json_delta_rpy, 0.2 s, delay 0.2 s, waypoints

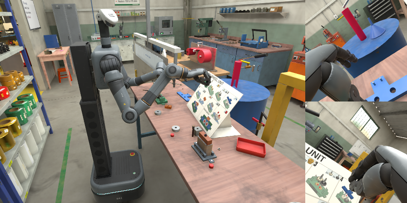R 609 -337 1117, 63 -14 -77, 75 -16 64, 0, tips 16 41 123, 24 52 125, 6 50 124, -13 41 61. L 607 135 948, 34 -4 -94, -93 -13 -33, 96, tips 17 11 122, 29 -104 124, 6 -105 125, -13 -40 67. Base. Camera 147 -1239 1485, 14 89 -44, 98 -17 -3

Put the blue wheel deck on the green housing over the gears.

{"right": {"position": {"x": 0.0, "y": -0.2, "z": -0.2}, "rotation": {"roll": 0.0, "pitch": 0.1, "yaw": 0.1}, "thumb": {"thumb_x": 0.4, "thumb_y": 2.6, "thumb_z": -0.9}, "index": {"index_x": 0.0, "index_y": -3.0, "index_z": -1.0}, "middle": {"middle_x": 0.0, "middle_y": -1.5, "middle_z": -0.8}, "ring": {"ring_x": 0.0, "ring_y": 0.0, "ring_z": -0.1}}, "left": {"position": {"x": 18.4, "y": 3.6, "z": -44.1}, "rotation": {"roll": 2.2, "pitch": 15.2, "yaw": 1.4}, "thumb": {"thumb_x": 0.1, "thumb_y": 0.2, "thumb_z": 0.3}, "index": {"index_x": 0.5, "index_y": 0.0, "index_z": 0.0}, "middle": {"middle_x": 0.0, "middle_y": -0.2, "middle_z": 0.0}, "ring": {"ring_x": -0.2, "ring_y": 0.0, "ring_z": -0.8}}}
